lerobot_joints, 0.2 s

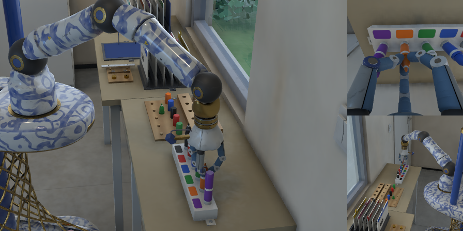R joints 10 53 -15 65 17 63 -110, 626 -174 93, 3 5 -100, 13 99 5, 8, tips 0 -10 143, 12 6 144, -12 5 144. Torso joints 510. Base. Camera 758 -1244 867, -18 85 -49, 98 22 3
{"j1.pos": 10.2, "j2.pos": 53.1, "j3.pos": -15.5, "j4.pos": 65.5, "j5.pos": 17.5, "j6.pos": 63.1, "j7.pos": -110.2, "grip.pos": 6, "thumb_x.pos": 0.0, "thumb_y.pos": -9.8, "thumb_z.pos": 143.4, "index_x.pos": 12.1, "index_y.pos": 5.7, "index_z.pos": 143.6, "middle_x.pos": -12.1, "middle_y.pos": 4.7, "middle_z.pos": 144.3, "t1.pos": 510.0, "forward.pos": 0.0, "left.pos": 0.0, "turn_left.pos": 0.0}

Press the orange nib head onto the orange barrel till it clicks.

{"j1.pos": 10.2, "j2.pos": 52.9, "j3.pos": -15.6, "j4.pos": 65.4, "j5.pos": 17.0, "j6.pos": 63.8, "j7.pos": -109.8, "grip.pos": 7, "thumb_x.pos": 0.0, "thumb_y.pos": 7.4, "thumb_z.pos": 132.8, "index_x.pos": -13.1, "index_y.pos": -8.3, "index_z.pos": 125.9, "middle_x.pos": 14.1, "middle_y.pos": -8.9, "middle_z.pos": 125.5, "t1.pos": 508.7, "forward.pos": -0.1, "left.pos": -0.1, "turn_left.pos": 0.0}
